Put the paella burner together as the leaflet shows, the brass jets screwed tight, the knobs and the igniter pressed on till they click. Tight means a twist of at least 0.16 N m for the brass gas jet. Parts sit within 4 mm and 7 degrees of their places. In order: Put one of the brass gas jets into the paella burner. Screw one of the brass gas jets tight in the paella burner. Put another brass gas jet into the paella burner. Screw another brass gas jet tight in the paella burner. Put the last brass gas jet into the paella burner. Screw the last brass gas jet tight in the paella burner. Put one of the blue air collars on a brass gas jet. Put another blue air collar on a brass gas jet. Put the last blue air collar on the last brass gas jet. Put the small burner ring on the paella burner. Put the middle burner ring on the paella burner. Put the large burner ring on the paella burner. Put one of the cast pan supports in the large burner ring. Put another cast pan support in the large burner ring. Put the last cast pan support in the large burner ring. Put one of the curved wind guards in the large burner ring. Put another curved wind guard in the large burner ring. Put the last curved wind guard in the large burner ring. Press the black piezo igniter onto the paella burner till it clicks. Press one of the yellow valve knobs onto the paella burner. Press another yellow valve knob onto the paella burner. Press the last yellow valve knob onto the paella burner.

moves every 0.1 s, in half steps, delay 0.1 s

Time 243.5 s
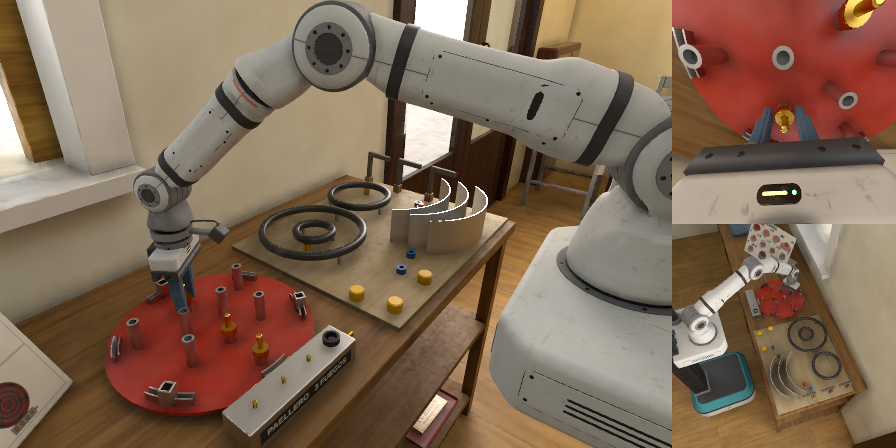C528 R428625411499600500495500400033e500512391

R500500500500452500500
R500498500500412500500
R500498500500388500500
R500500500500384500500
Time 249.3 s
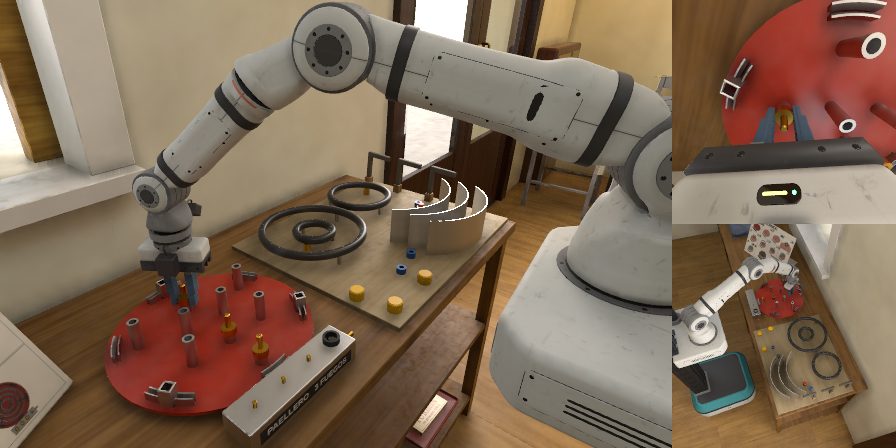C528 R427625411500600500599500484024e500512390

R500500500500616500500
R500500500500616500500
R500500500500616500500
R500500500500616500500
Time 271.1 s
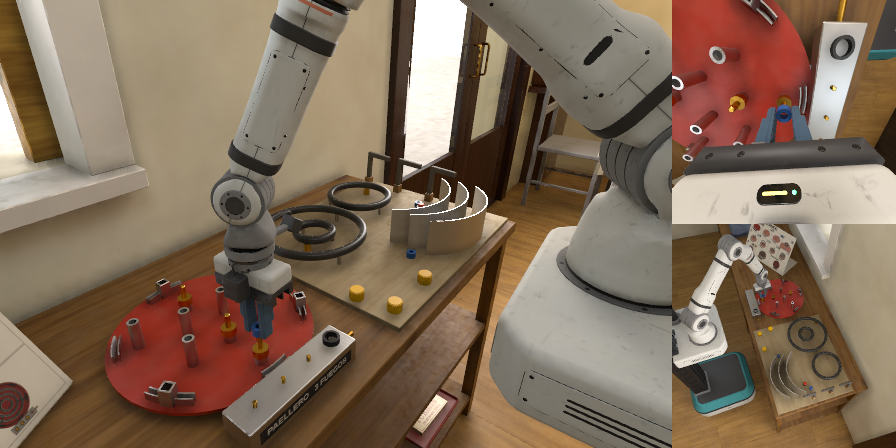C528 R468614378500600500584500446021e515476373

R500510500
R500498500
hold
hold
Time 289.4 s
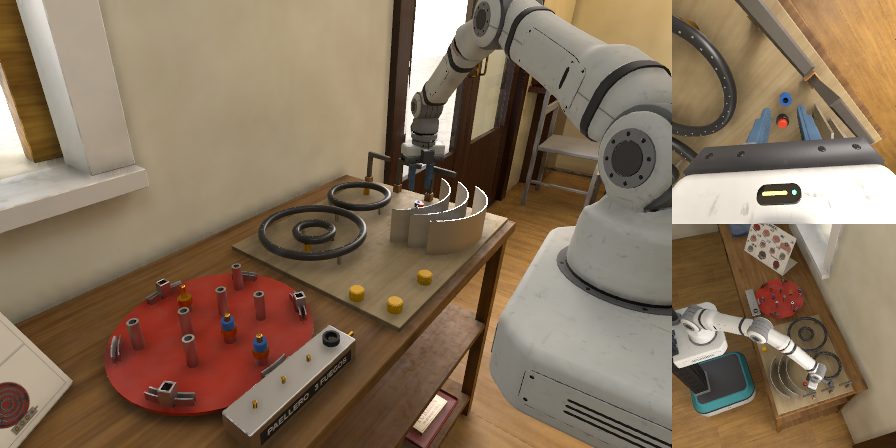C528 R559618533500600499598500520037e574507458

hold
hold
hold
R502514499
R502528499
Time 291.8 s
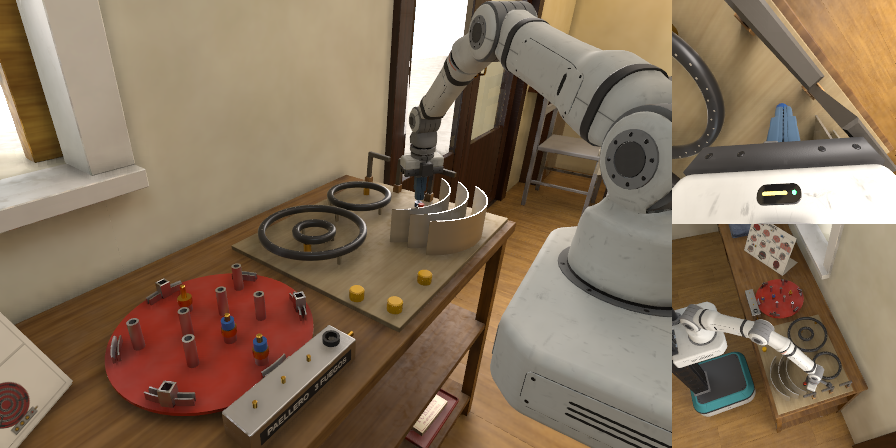C528 R560626534503600505598496520005e573511459

hold
hold
hold
hold
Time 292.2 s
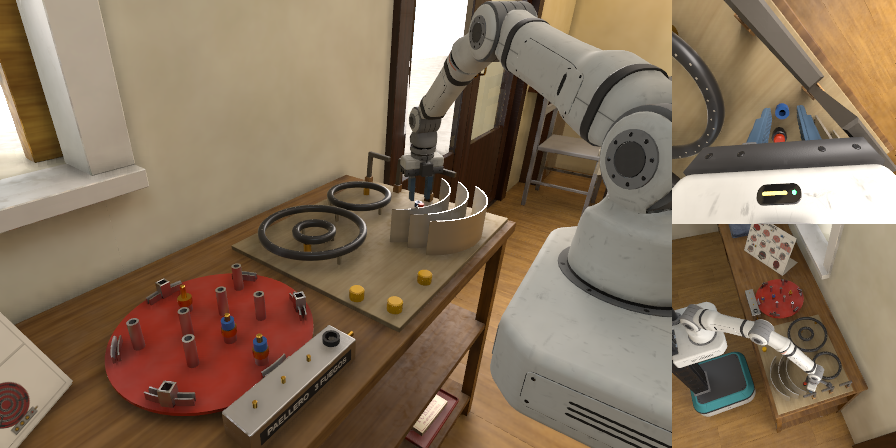C528 R560626534503600505598496520037e573511459

R497528488488500508500
R497514486485500510500
R497498486483500511500
R501486488484498512500
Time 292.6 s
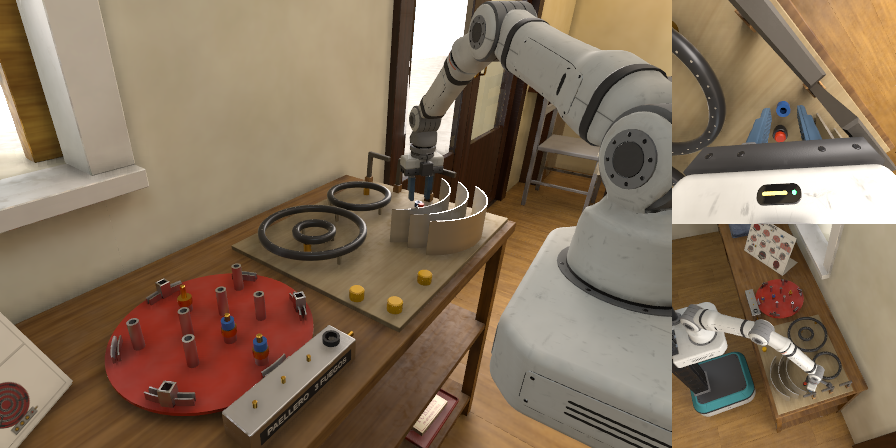C528 R560625533502600502598498520037e573511459

R503482492
R501486497494500505500
hold
hold
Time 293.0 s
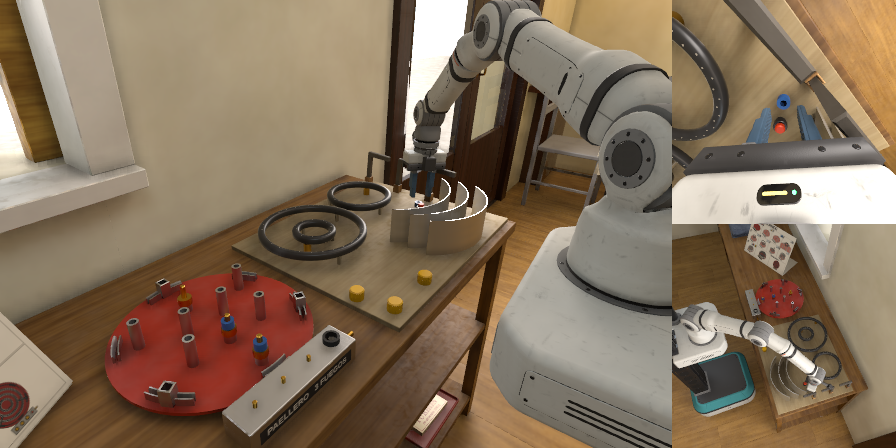C528 R560622532498600495598503521037e575511459

hold
hold
R499484503505502497500
R498470505511502495500
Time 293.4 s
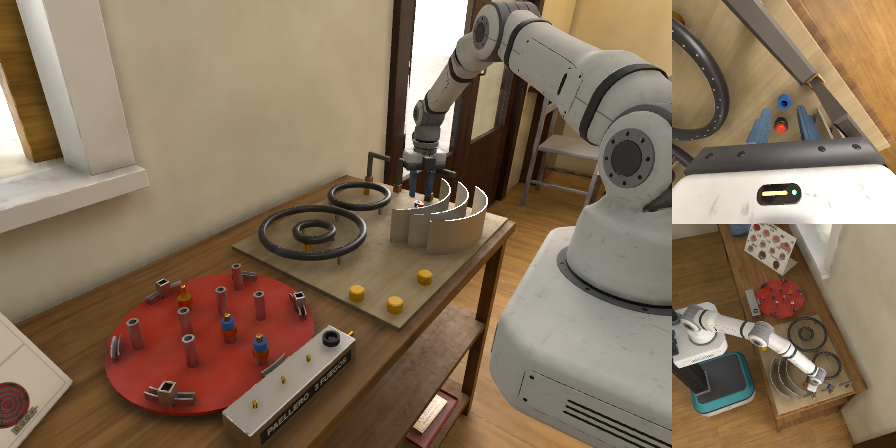C528 R560622532497600495598504520037e575511459

R497472504
hold
hold
hold
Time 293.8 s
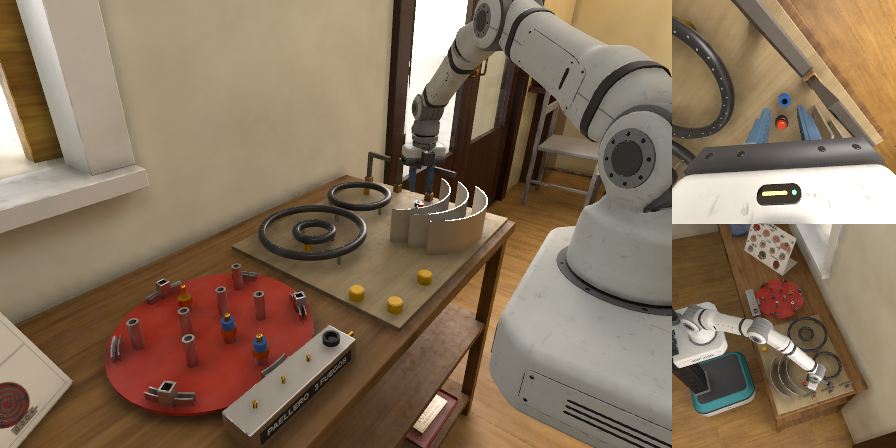C528 R559618532499600500598501520037e574506458

hold
hold
hold
R500516500
R500532500502500499500
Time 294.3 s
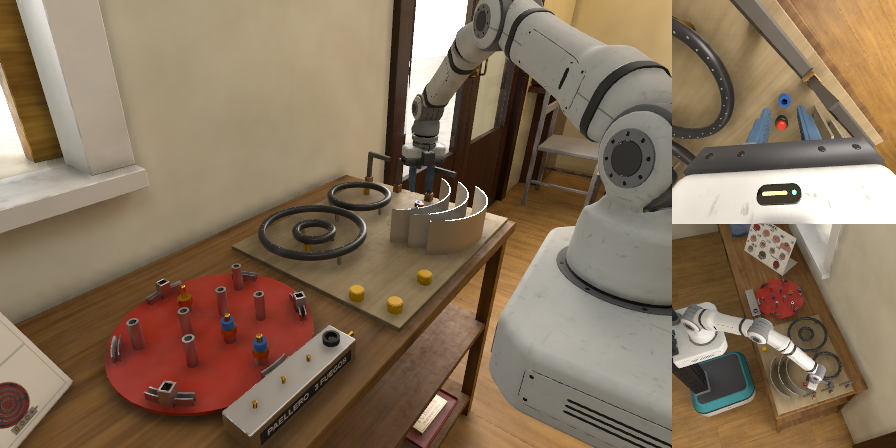C528 R559618532499600500598501520037e575507458

R501544502
R500542500
R502538499
R500538496
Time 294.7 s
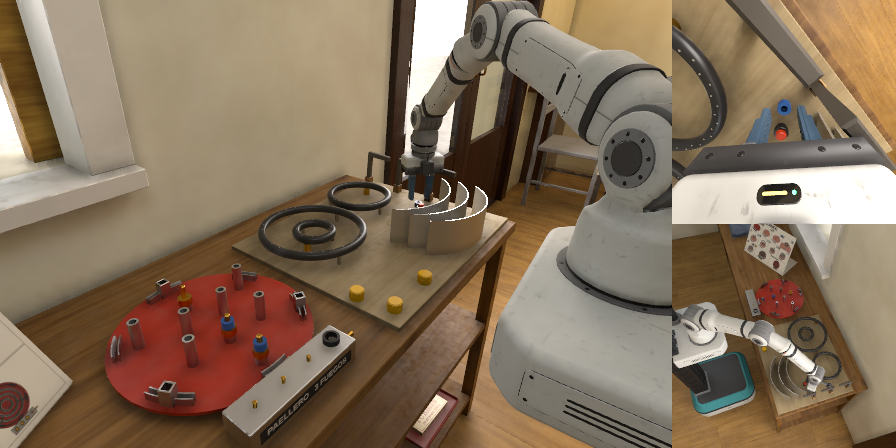C528 R559625533500600501598500520037e574511459

R499540494
R498538492493500503463
hold
hold
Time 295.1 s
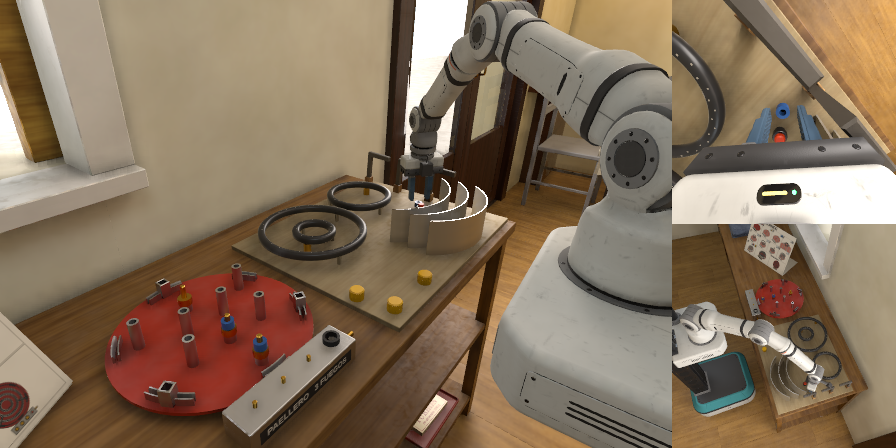C528 R560625534503600505598496519037e573512459

hold
hold
hold
hold
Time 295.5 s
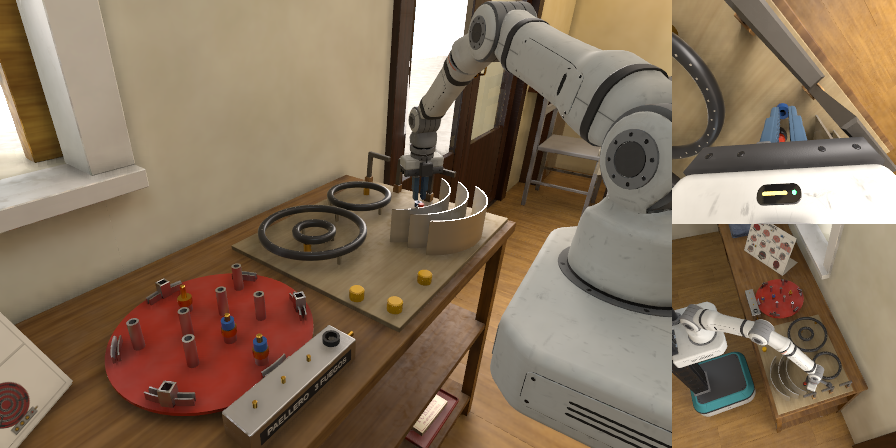C528 R560626534503600505598496519008e573512459

hold
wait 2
R497536490488500508537
hold
hold
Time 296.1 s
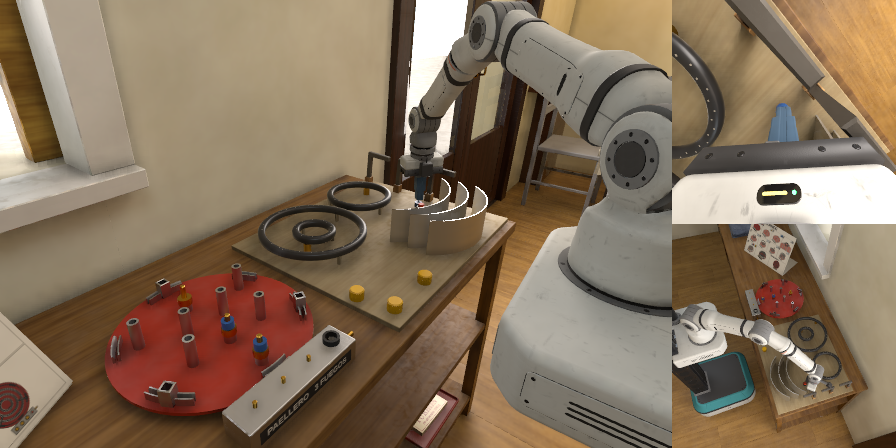C528 R560625534503600505598496519000e573512459

hold
hold
hold
hold
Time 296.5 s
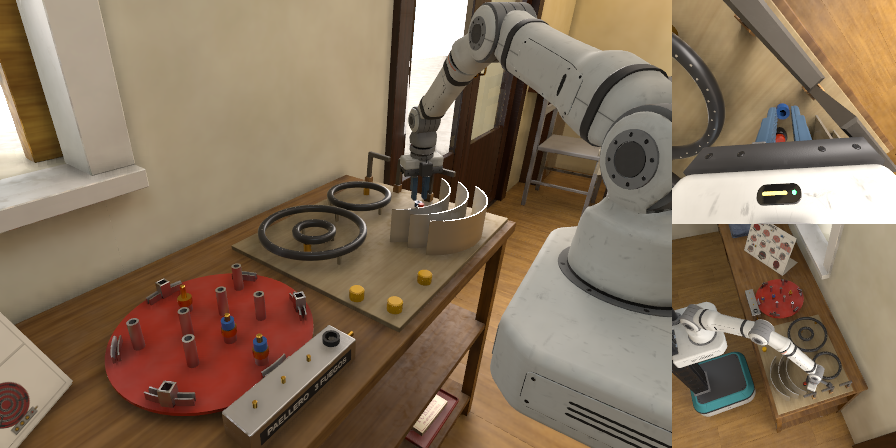C528 R560625534503600505598496519025e573512459

hold
R498528487
R497514486485500510500
R497500486484500512500
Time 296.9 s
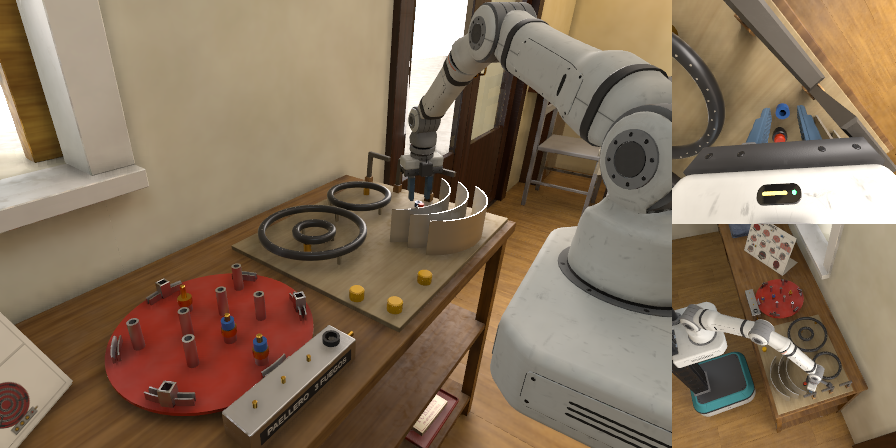C528 R560625534503600504598496519037e573512459

R499486489484498512500
R500482491
R500486496494500505500
R499496498
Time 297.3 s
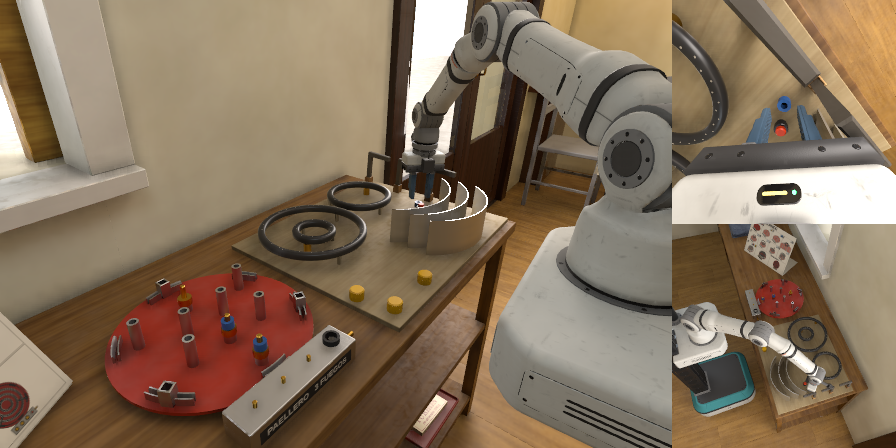C528 R560623532498600496598502520037e575511459

hold
hold
hold
R500498500501482502500
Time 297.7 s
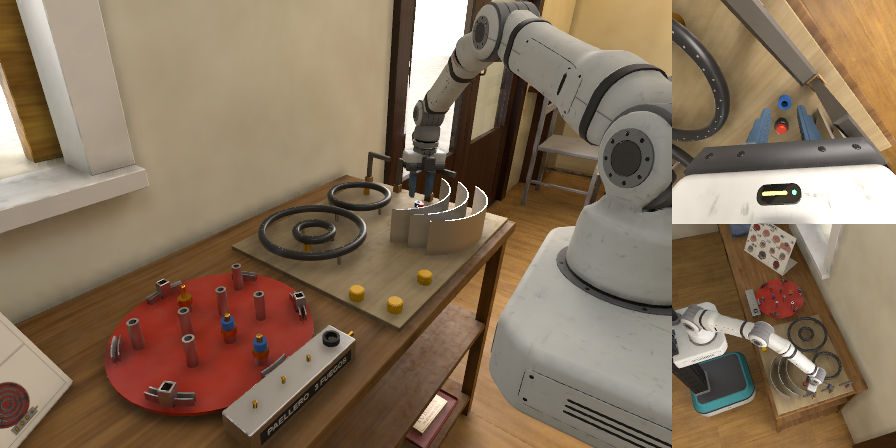C528 R559623532497600495598504520037e575511459

R500498500503462501500
R500496500504438503500
R500494500504422503500
R501492502505412502500
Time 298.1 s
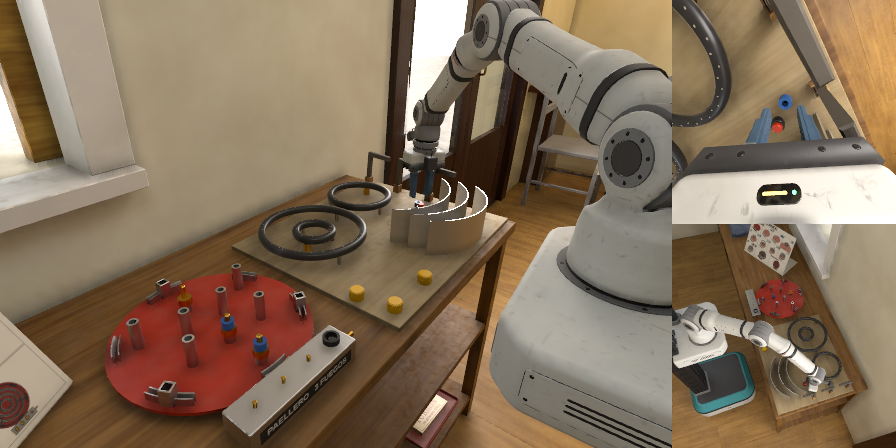C528 R559622532497600496590504544037e575511459

R499492503505410502500
R499492503504410503500
R501494502503410501500
R501494502504410500500
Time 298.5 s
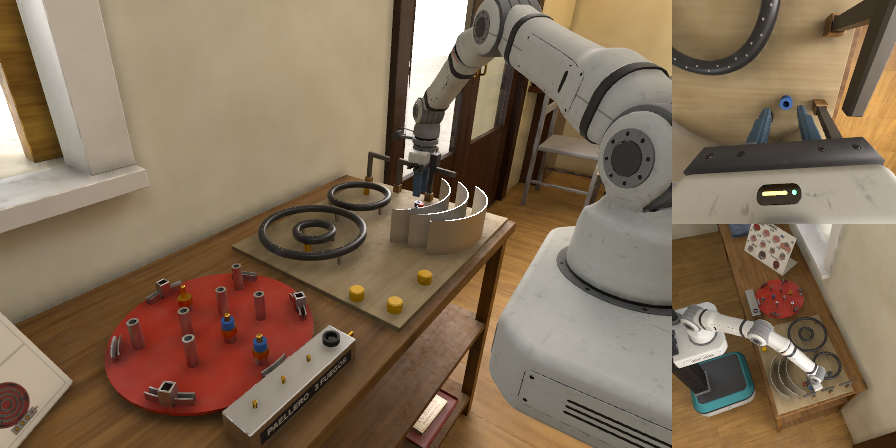C528 R559620532498600497546503589037e575509459

R500494500504410500500
R500494500503410501500
R501494502502414499500
R501494502502430499500
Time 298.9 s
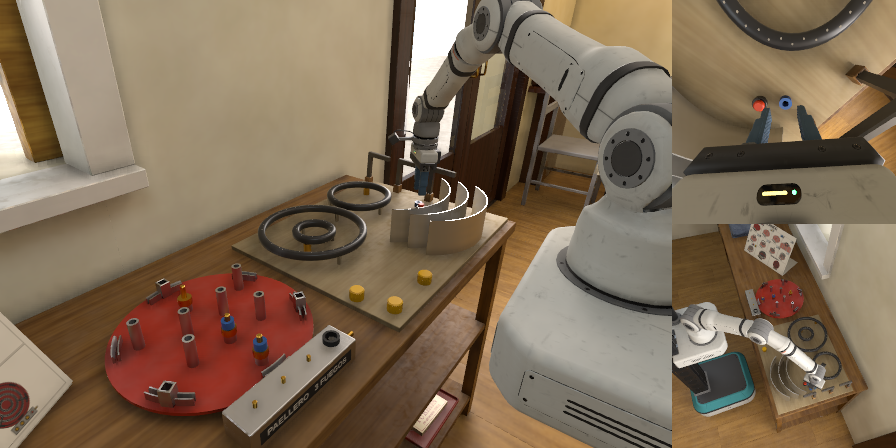C528 R559619532499600499484501599037e575508458

R500494500502450499500
R500496500502474499500
hold
hold
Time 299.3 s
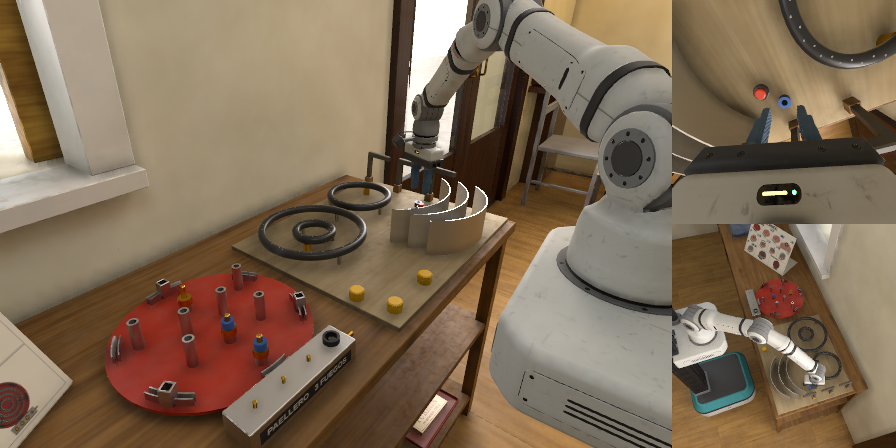C528 R559618533500600500448500585037e574506458

hold
hold
R501516502
R501532502499500503500
R501544502
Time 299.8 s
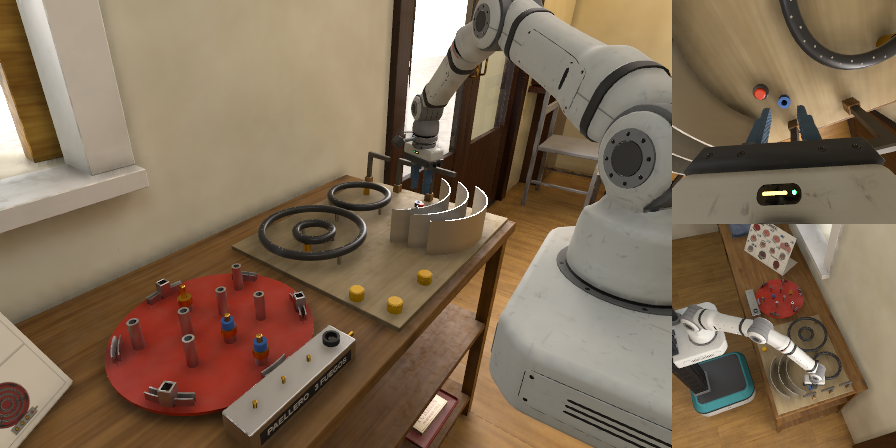C528 R559619533500600500448500585037e574507458

R501542502
R500538500
R500532500
R500518500
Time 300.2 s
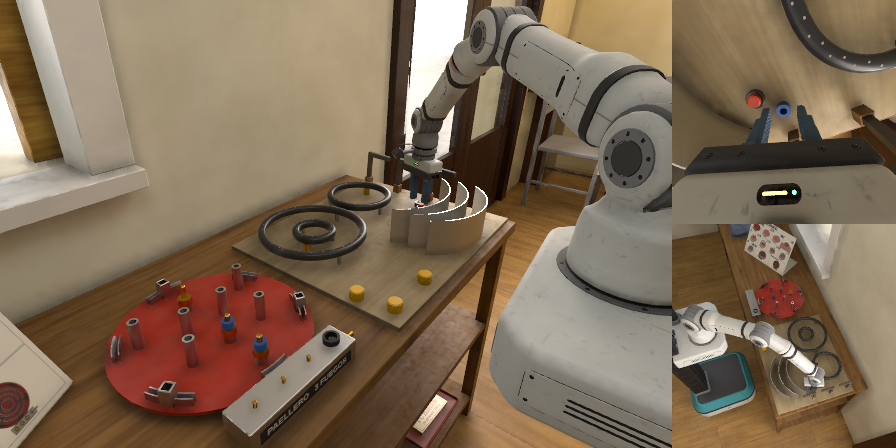C528 R559628533499600500448500585037e574514460

hold
hold
R500498500500500500463
hold
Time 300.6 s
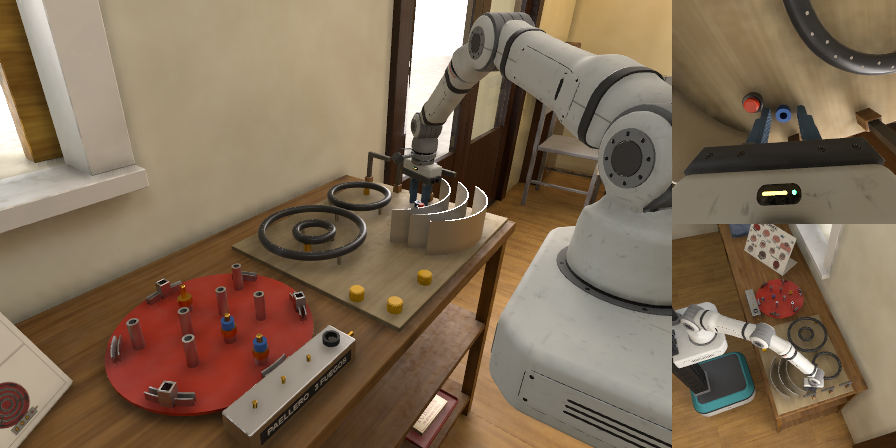C528 R559630533499600500448500585037e574516460

hold
hold
hold
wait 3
R499478498
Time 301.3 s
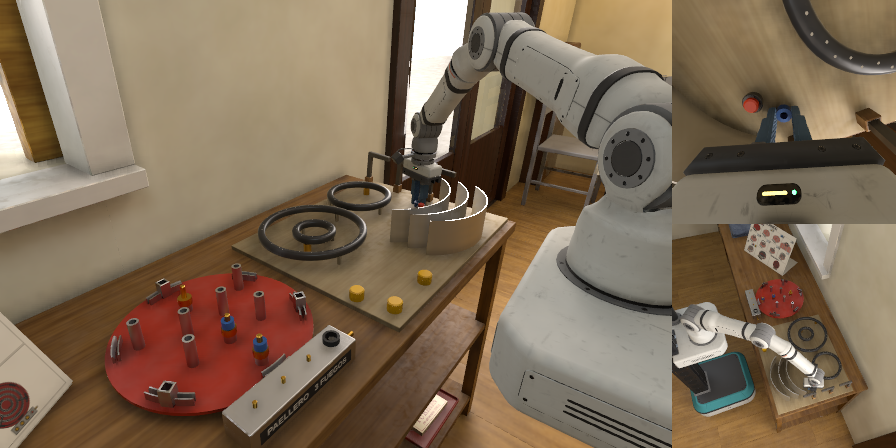C528 R559630533499600500448500585021e574516460

R496456495
R484446486500502500500
R471454472500506500500
R448470452499510498500
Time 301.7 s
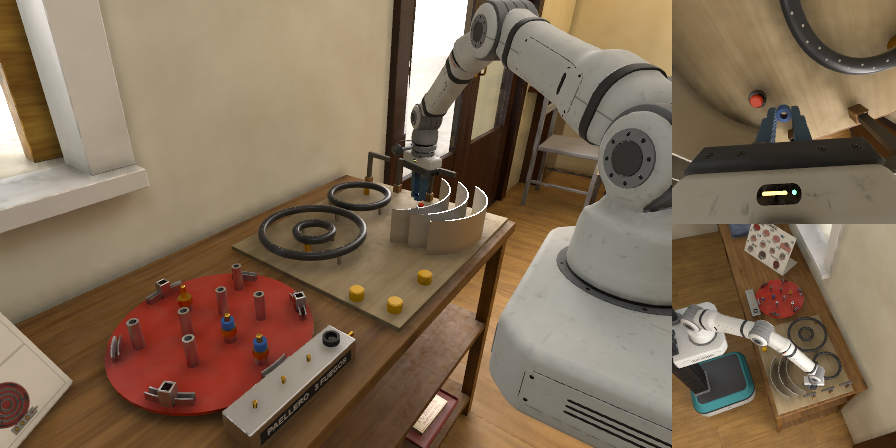C528 R558623532499600500448500586021e574509459

R425482432499512498500
R408488416500514500500
R400488408500516500500
R399488407498518501500
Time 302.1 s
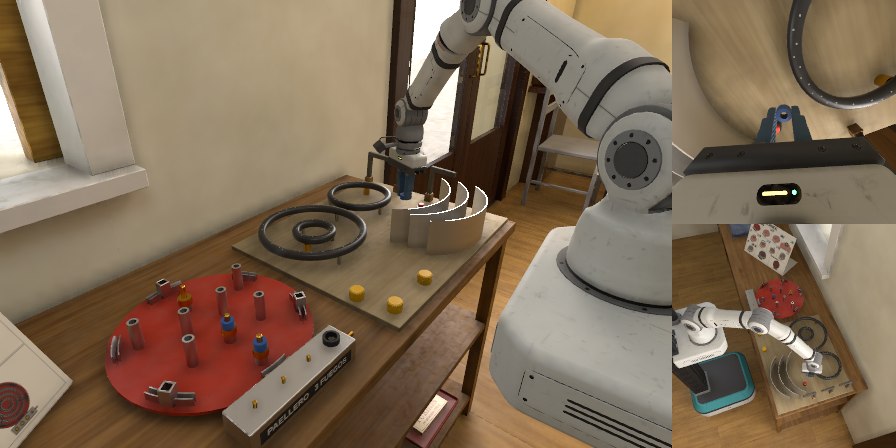C528 R544619519500600500455500590021e565498452

R396488406498518501500
R396488406498518501500
R396486406500516500500
R396488406500516500500
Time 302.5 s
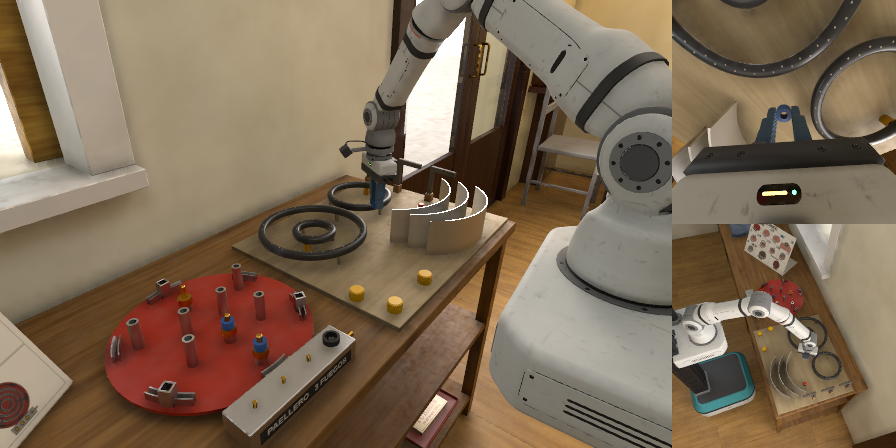C528 R523616499500600500467500595021e552490442

R397488408498516501500
R399488407498518501500
R399488407498518501500
R396488406500516500500
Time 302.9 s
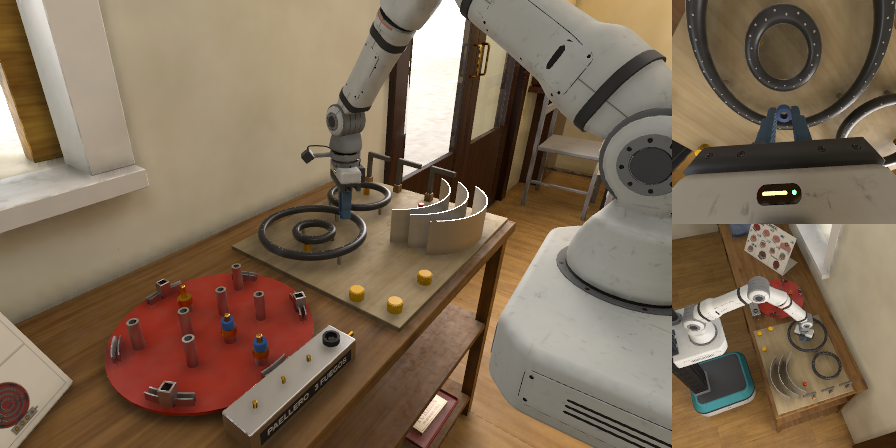C528 R502614480500600500479500598021e540486431

R396490406500516500500
R397488408501518502500
R397488408499518503500
R397486408498516501500
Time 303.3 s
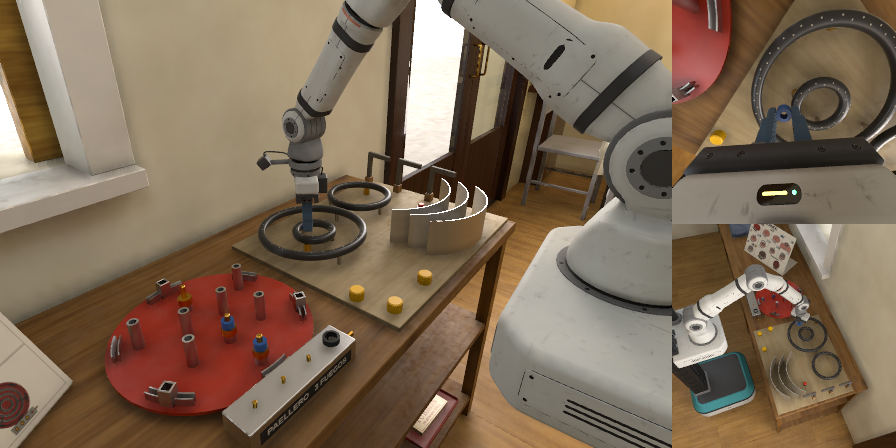C528 R480612460500600501492499600021e528484419

R396488406498516501500
R396490406500516500500
R397490408500518500500
R397488408499518503500
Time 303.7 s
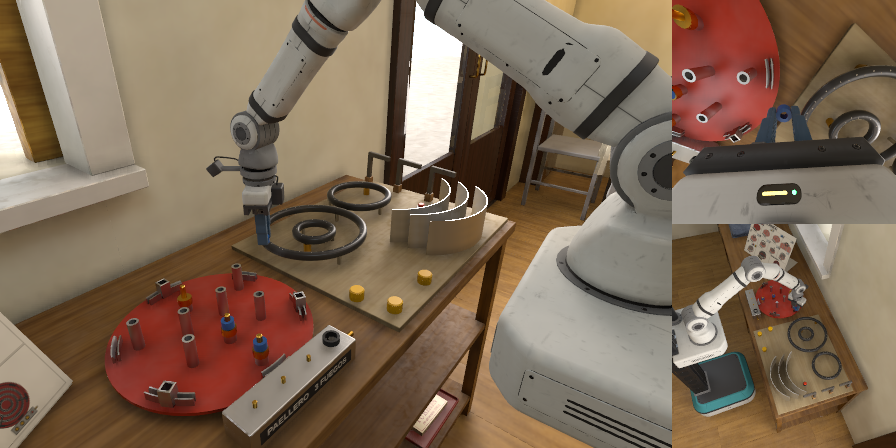C528 R459609440500600500504500600021e518487407

R397488408499516503500
R402488412499516503500
R412492420500514500500
R433500439500510500500
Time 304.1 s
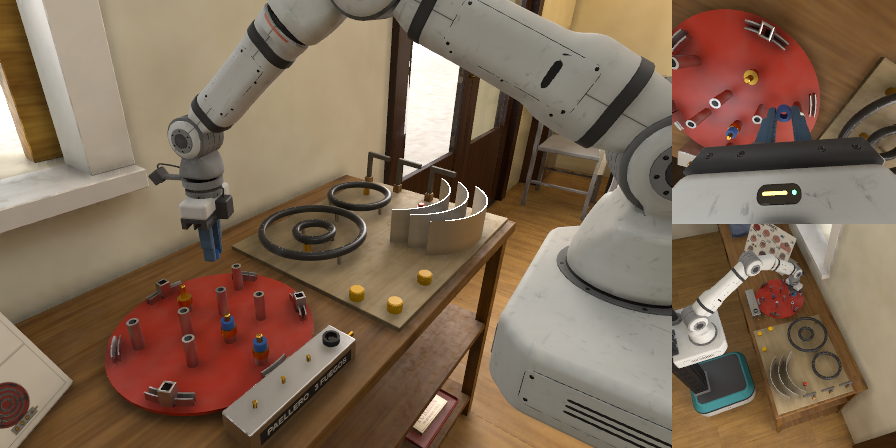C528 R438607421499600500516500599021e509493395

R456510459500508500500
R477524480
R491532491
R499526498
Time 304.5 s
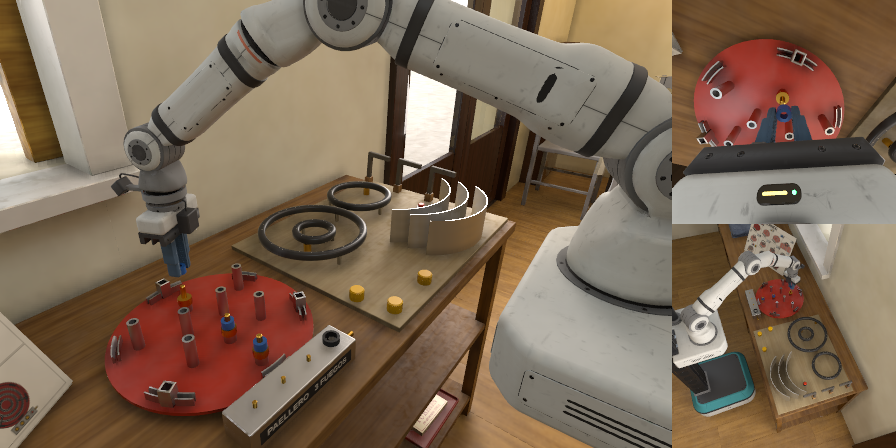C528 R427608411499600500522500598021e504501390

hold
hold
hold
hold
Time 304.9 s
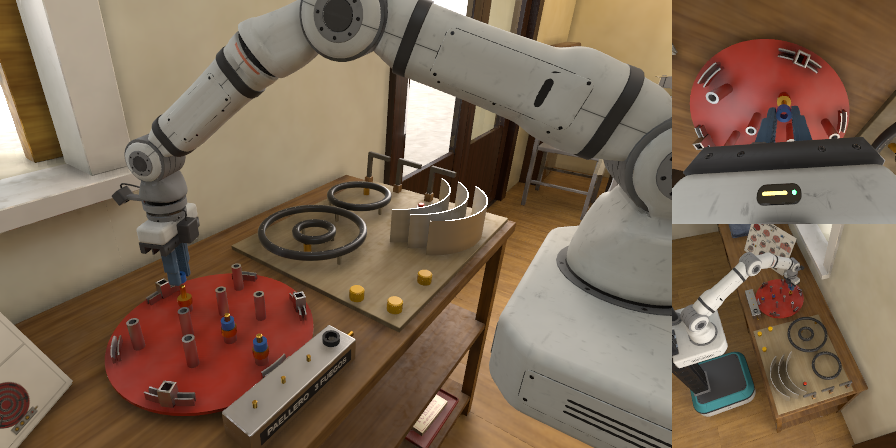C528 R427612411499600500522500598021e503503390

R500500500
R500504500
R502508499
R502510499
R503510501
R503512501
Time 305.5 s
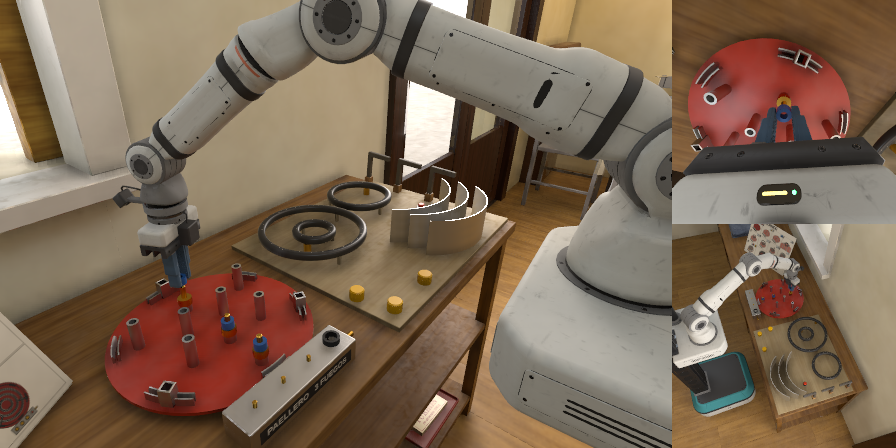C528 R427613411499600500522500598021e503504390

R502512499
R500510500
R500514500
R500514500
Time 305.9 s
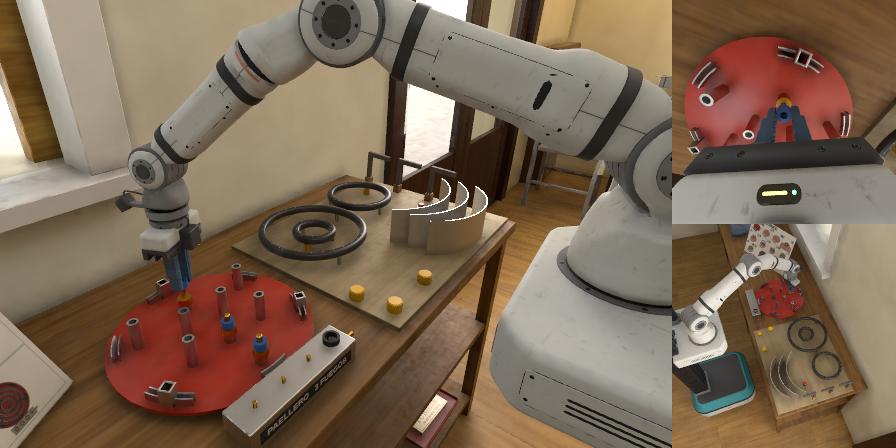C528 R428616411499600500522500598021e502505390

R500512500
R500510500
R500510500
R500510500
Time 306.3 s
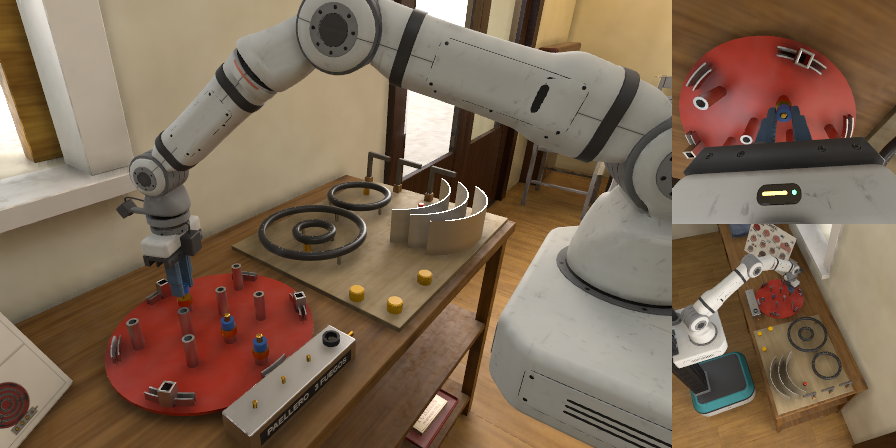C528 R428618411499600500522500598021e502507390

R500510500
R500510500
R500510500
R500508500
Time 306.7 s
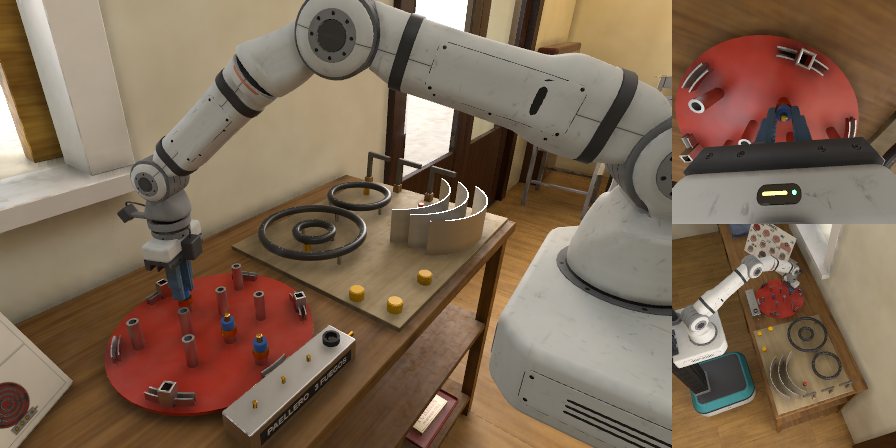C528 R428621411499600500522500598021e501508390

hold
hold
R500500500
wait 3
R500500500500500500516
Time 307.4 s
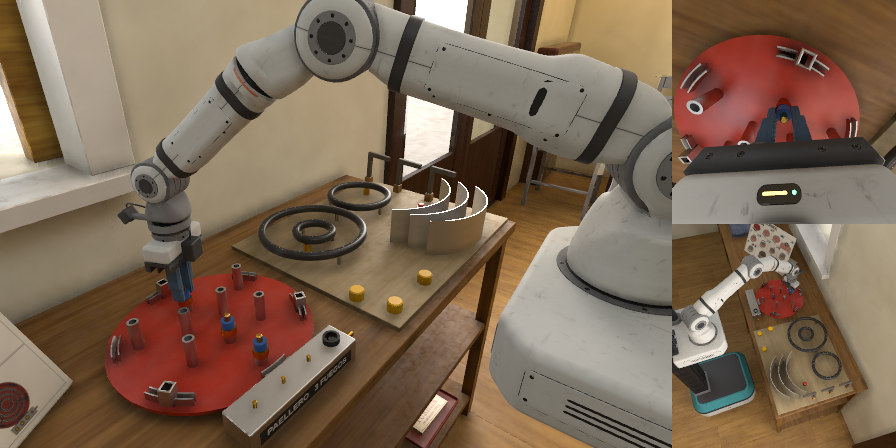C528 R427621411499600500522500598021e501509390

hold
hold
hold
hold
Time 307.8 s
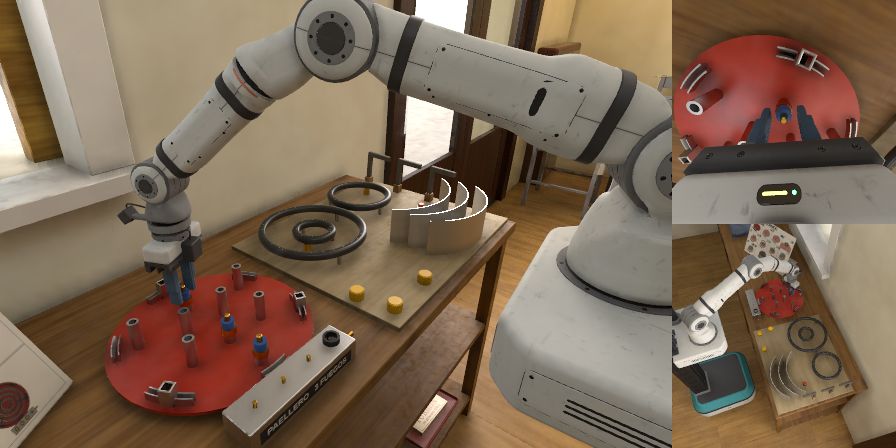C528 R427621411499600500522500598037e501509390

hold
R500478500
R501458502
R507448505500500500497
R516456514
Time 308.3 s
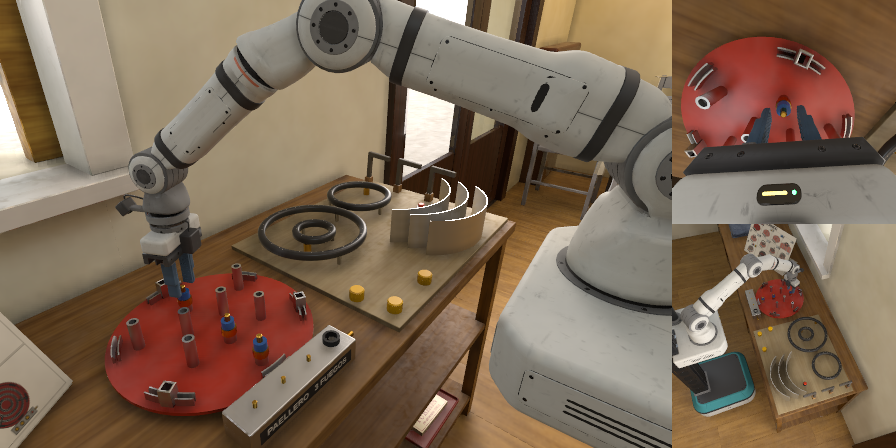C528 R428616411499600500522500598037e502506390

R535470536500502500500
R555484558500504500500
R574492580498506501500
R589494592500506500500
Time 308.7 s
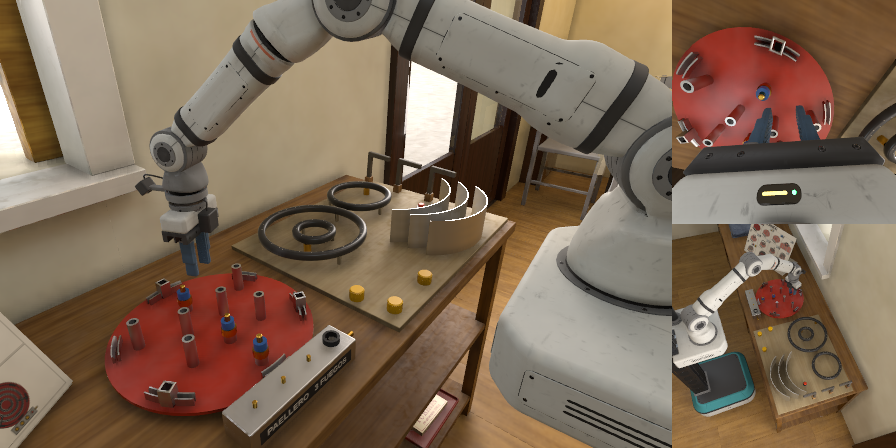C528 R436610420499600500524500597034e506498394

R597492600500506500500
R598492601499506498500
R596492602499506498500
R595494600501506497500
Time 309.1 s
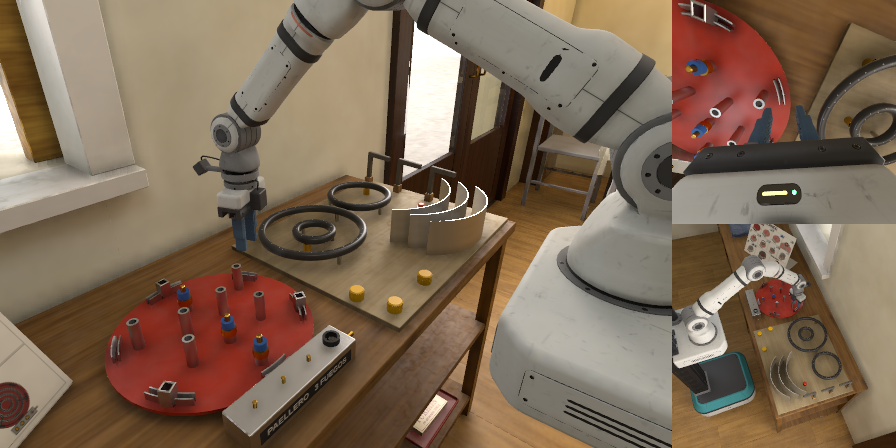C528 R456609441499600499528501596034e516490406

R595492600502506499500
R593494595500506500500
R580496581
R560500564501504497500
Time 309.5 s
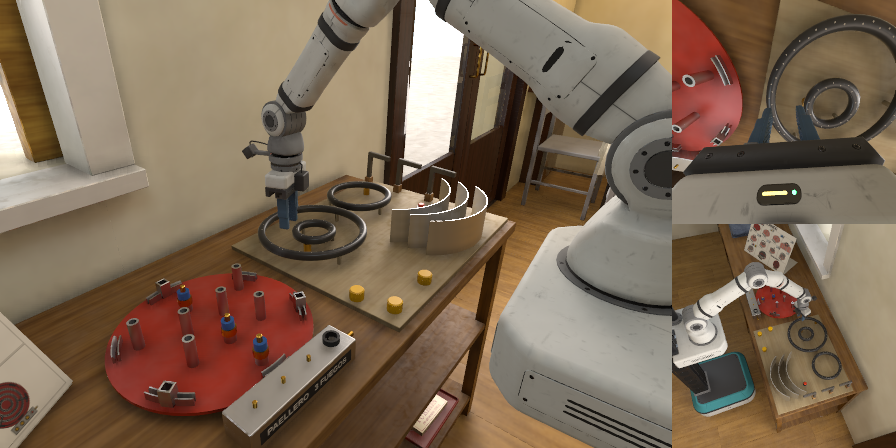C528 R475608462499600499532501595034e526486417

R536512538
R519522520
R508518507
hold
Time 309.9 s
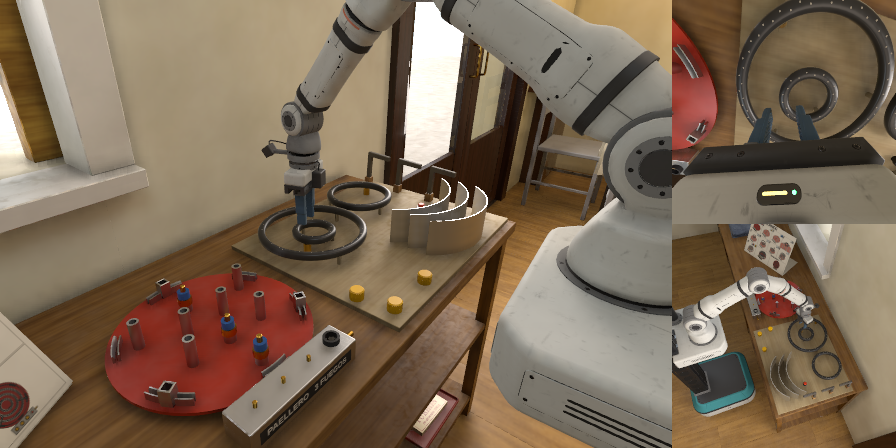C528 R482611469500600500533500594034e530487423

hold
R499500498
hold
hold
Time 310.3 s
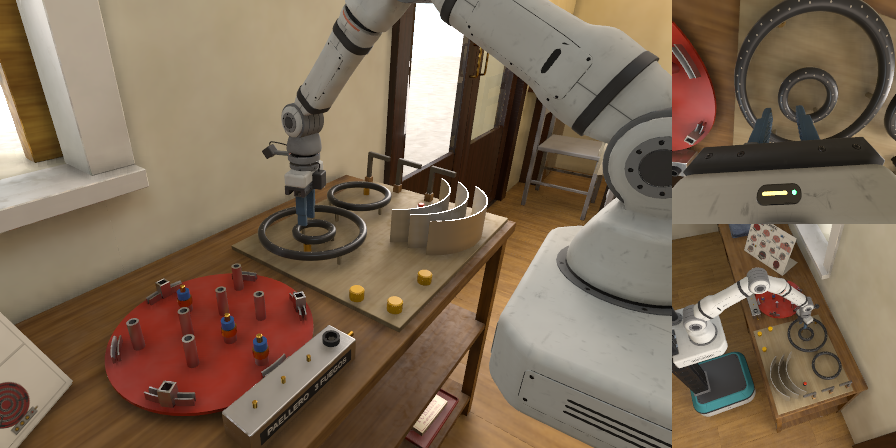C528 R482611469500600500533500594034e530487424

hold
R501520497
R500542496501498502500
R500556496
R501552497
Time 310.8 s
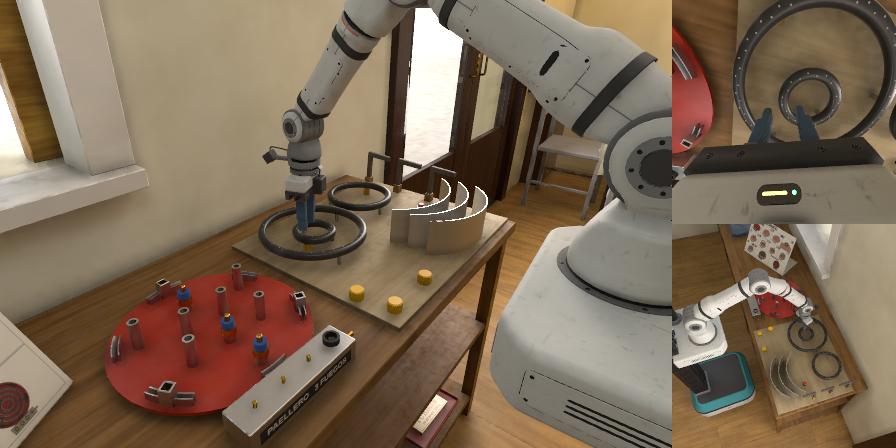C528 R482615469500600500533500594034e529490424

R502546499
R500538500
R500524500
hold
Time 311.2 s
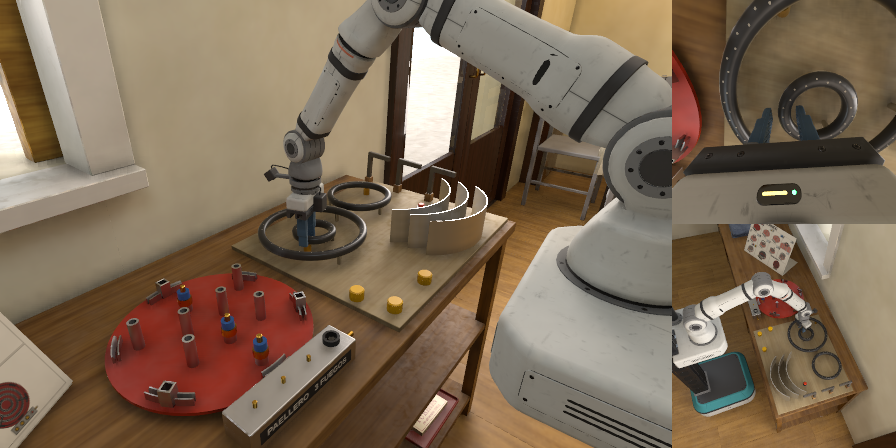C528 R482625468499600500532500595034e527496427

hold
R502498499500500500466
hold
hold
